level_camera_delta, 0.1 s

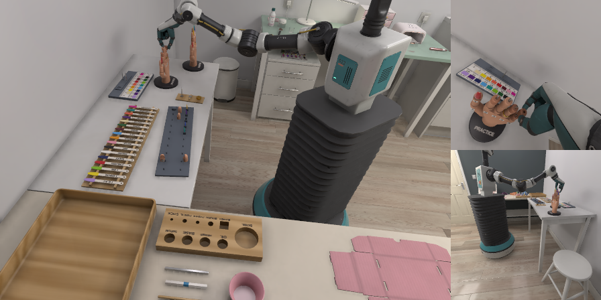R -241 556 1353, -3 100 0, -99 -3 17, 4, tips 15 34 124, 16 61 125, 7 45 63, -10 42 56, -22 42 51. Base. Camera 1516, 6 66 75, 100 -8 0

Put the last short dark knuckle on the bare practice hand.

R500512500500500500496t501510497i502490496m500500500r500500500l500500500 B500500500
